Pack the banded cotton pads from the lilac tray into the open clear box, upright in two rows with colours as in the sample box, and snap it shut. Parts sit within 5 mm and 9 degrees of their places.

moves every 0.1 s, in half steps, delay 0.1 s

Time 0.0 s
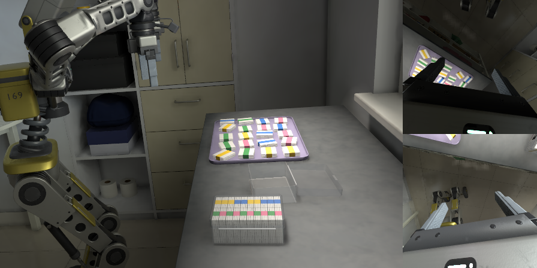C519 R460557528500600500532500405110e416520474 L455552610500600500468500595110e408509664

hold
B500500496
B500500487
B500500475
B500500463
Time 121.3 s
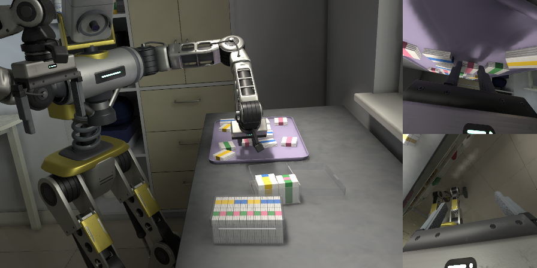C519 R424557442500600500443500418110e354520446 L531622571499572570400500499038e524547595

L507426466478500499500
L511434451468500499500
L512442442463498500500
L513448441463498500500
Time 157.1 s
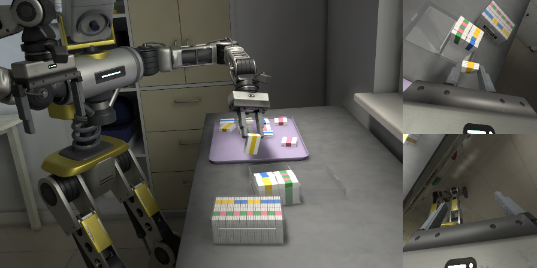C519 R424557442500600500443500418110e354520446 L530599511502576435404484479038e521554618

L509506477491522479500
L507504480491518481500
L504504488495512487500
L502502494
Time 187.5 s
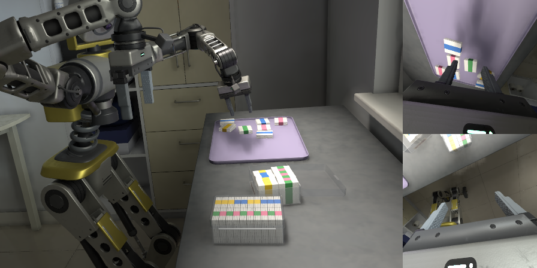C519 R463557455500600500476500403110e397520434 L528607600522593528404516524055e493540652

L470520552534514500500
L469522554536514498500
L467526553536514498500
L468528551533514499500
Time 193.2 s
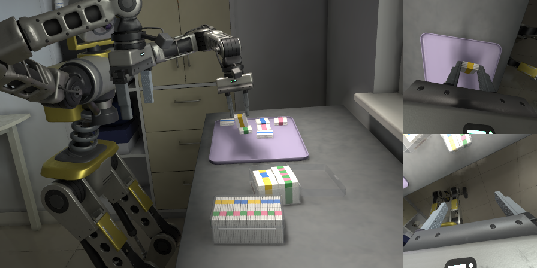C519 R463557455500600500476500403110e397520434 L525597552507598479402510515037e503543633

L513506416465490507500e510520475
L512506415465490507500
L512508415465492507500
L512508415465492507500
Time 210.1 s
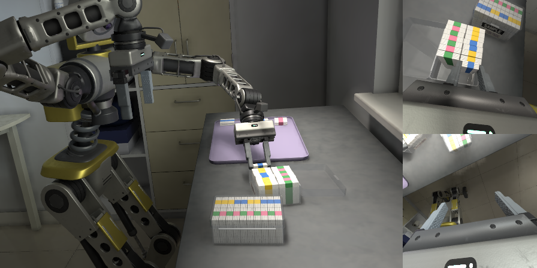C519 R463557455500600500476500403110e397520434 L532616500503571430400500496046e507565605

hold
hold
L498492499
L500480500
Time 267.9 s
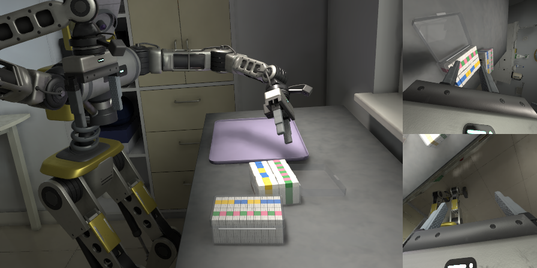C519 R445557447500600500459500409110e376520438 L553600507498561421461427444045e516560611

L532524521499474526500
L534526522500474524500
L532528521500476524500
L527526517498478523500
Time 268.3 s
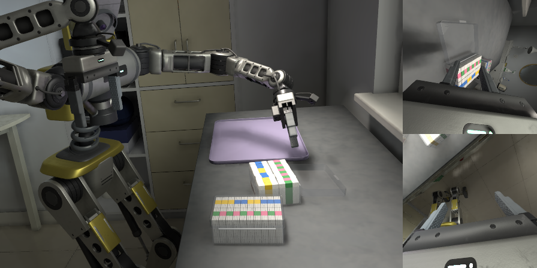C519 R445557447500600500459500409110e376520438 L559604511501560420484422440045e515561612

L522520514499482519500
L514514508499488512500
L506506505
L502502501
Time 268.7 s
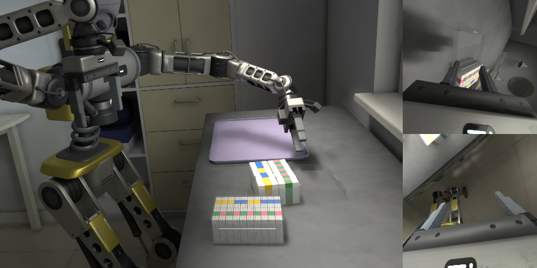C519 R445557447500600500459500409110e376520438 L564609514503560420504420440045e515564611

hold
hold
hold
L500510497
L501524496502500501500
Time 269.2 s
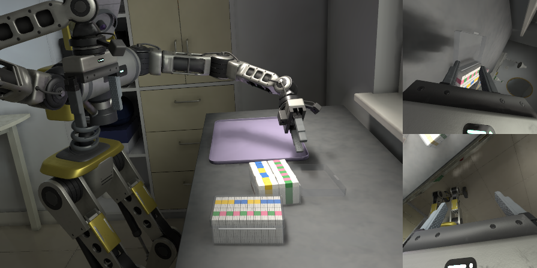C519 R445557447500600500459500409110e376520438 L564609514504560420504420440045e515564611

L501540491
L501550488
L501548488
L501540488
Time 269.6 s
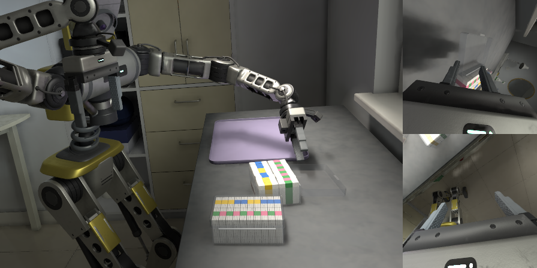C519 R445557447500600500459500409110e376520438 L564619512503561420504420440045e514570606

L501528486
L500516483
L502508484
L502502484
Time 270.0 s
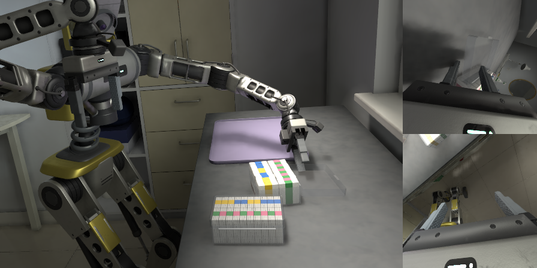C519 R445557447500600500459500409110e376520438 L564624509503560420504420440045e513572601

L501500488
L499500492
hold
L501500498
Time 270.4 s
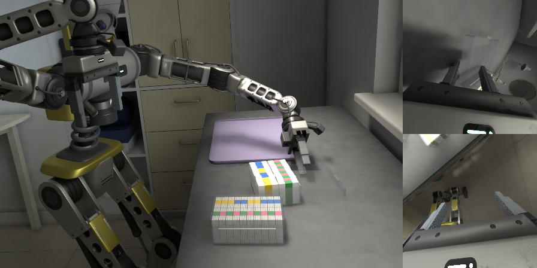C519 R445557447500600500459500409110e376520438 L564624506503561420504420440045e513573600

hold
hold
L500496500501504496500
L502494501500508490500
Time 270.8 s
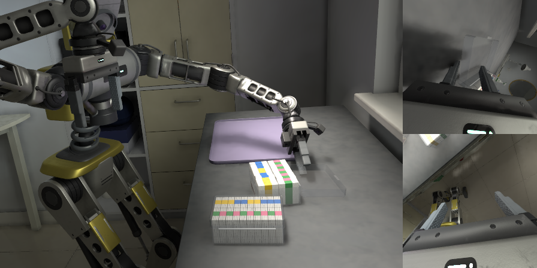C519 R445557447500600500459500409110e376520438 L565624506503561421504420439045e513572599

L502490501500512483500
L500488500501514481500
L500482500500518476500
L499480502501520471500
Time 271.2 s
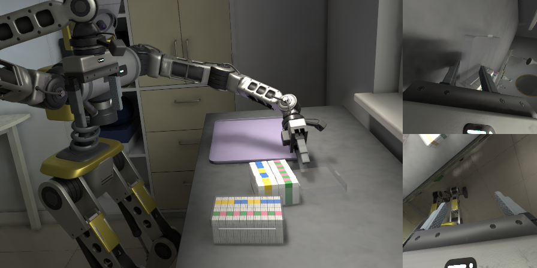C519 R445557447500600500459500409110e376520438 L565621506503561421488421440045e514572600

L498480503501522471500
L494480501501522471500
L494482501501522471500
L492482501501522471500
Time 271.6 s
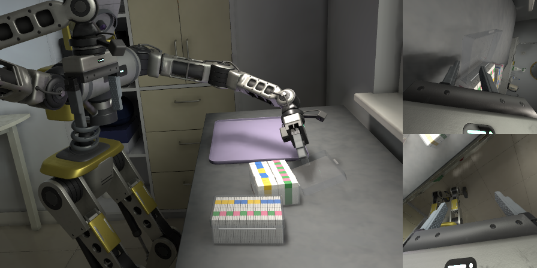C519 R445557447500600500459500409110e376520438 L564617507504560420461428443045e514570603

L490484503501522471500
L490486503501522471500
L490486503501522471500
L492484501501522471500
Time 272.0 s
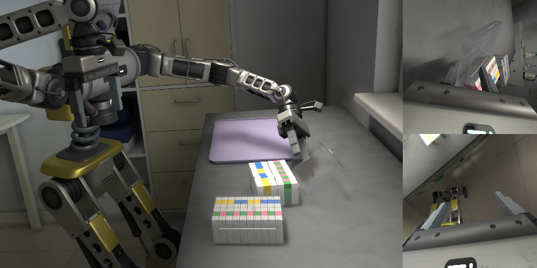C519 R445557447500600500459500409110e376520438 L562614507504560420437440451045e514569606

L492484501501522471500
L490484503503522472500
L489484505503522472500
L490484503501522471500
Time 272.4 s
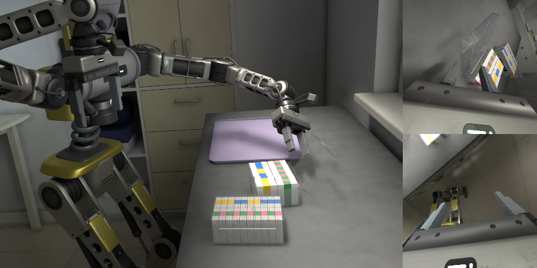C519 R445557447500600500459500409110e376520438 L560610508504561421418457463045e514568609

L490484503501524471500
L488484503501524471500e501488513
L483482503501522471500
L480480503501522471500
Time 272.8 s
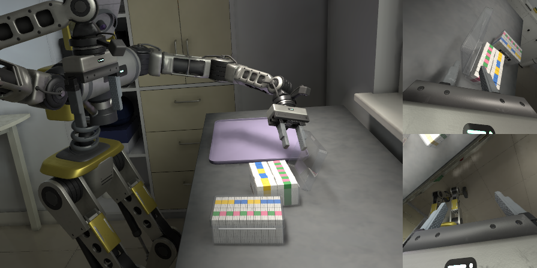C519 R445557447500600500459500409110e376520438 L558607509503560420405477479045e515566612

L480482503501522471500
L482482502501522471500
L483484503501522471500
L483484500501522471500
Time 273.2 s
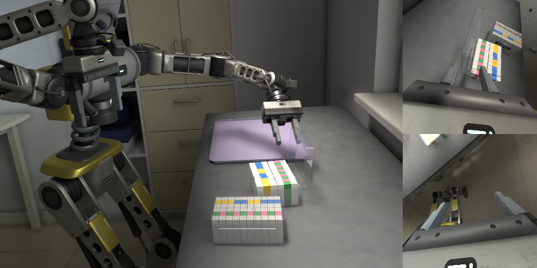C519 R445557447500600500459500409110e376520437 L553603509504560420400499495045e514564615

L482488497501522471500
L482490494501522471500
L480494493503522472500
L477496491503522472500
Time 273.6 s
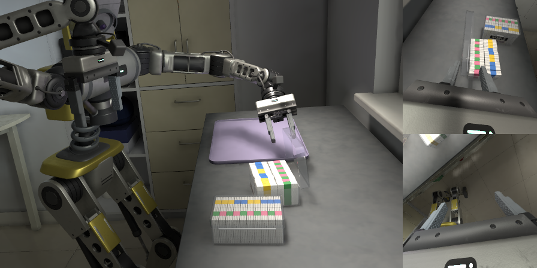C519 R445557447500600500459500409110e376520437 L549600509504560420403522512045e514563616

L471506492501522471500
L469512492501522471500
L467518494501522471500
L469520495501522471500
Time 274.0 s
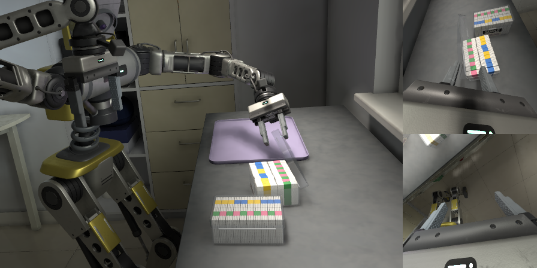C519 R445557447500600500459500409110e376520438 L543601507504561420414542528045e514564617

L472520497501522471500
L474518499501522471500
L477520498501522471500
L480520500503522472500
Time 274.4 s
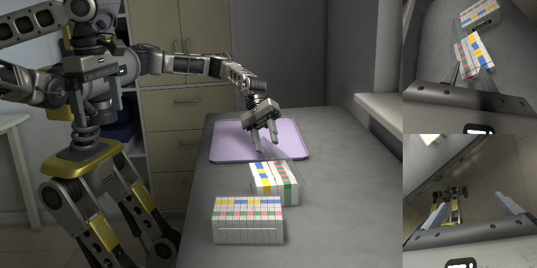C519 R445557447500600500459500409110e376520438 L537606506504560420431559542045e513566619

L482520502503522472500
L484518501501520474500
L487518501501516478500
L490516503501512486500
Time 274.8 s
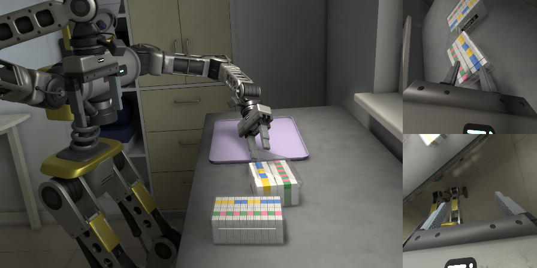C519 R445557447500600500459500409110e376520438 L534609506504561421450570551045e513567619

L495510506500508493500
L499502512500502497495
L500490517
L498478520500500500495
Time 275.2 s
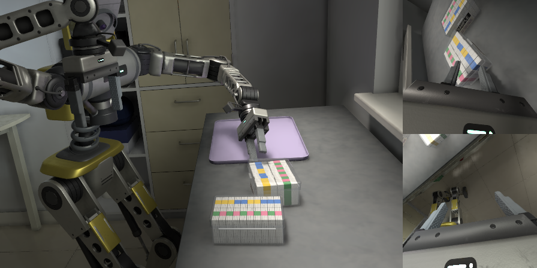C519 R445557447500600500459500409110e376520437 L532612508504560420458573554040e512568622

L498458506504500501500
L498448486512500501495
L490470459522500501500e520458441
L487504439532500501495e520464406
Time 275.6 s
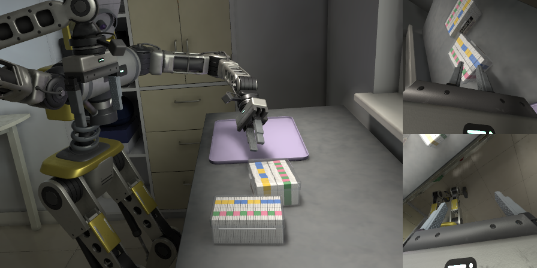C519 R445557447500600500459500409110e376520438 L532603508503565424458570558030e514561617

L489522430536500501500e514470384
L489524430535500503495
L487520439532500501500
L489516450527500500495
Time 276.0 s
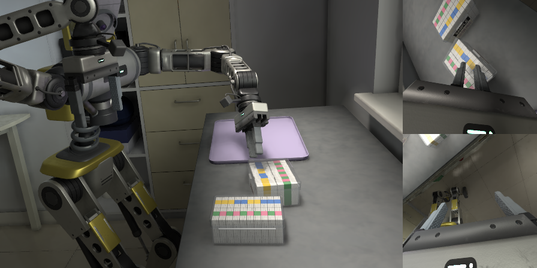C519 R445557447500600500459500409110e376520438 L529607493502582443457552574020e515556592

L493510468517500500500
L497504483509500501495
L501502496
L501500498500500500497
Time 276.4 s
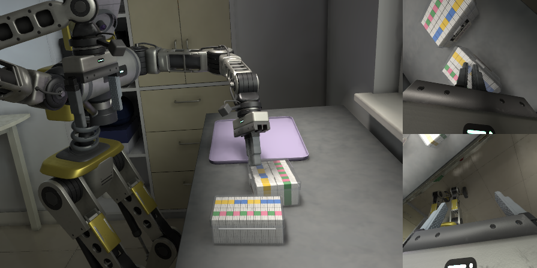C519 R445557447500600500459500409110e376520438 L528609487501589454457542580010e513555583

L500500500
L500500500498500499497
hold
hold
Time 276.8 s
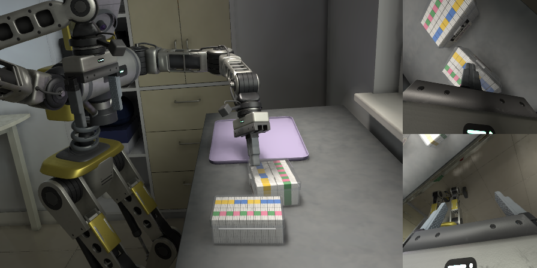C519 R445557447500600500459500409110e376520438 L528609487502588453457543580000e514555583

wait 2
L500508500
L500516500
L500520500
L500518500
